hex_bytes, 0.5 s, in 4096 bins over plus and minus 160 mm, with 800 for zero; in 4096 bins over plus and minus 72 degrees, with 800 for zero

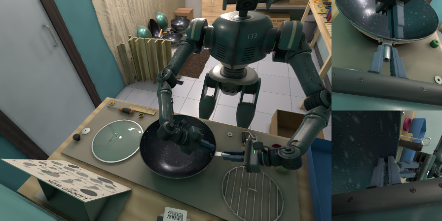R 126 654 428, 85 52 -9, 52 -81 27, 8. L 180 643 384, -83 43 35, 39 0 92, 14. Base. Camera 748, -7 69 72, 100 10 0

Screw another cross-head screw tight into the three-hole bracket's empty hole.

7EA8277FC70E7FDD6EF39800800800800800800FFF800800800
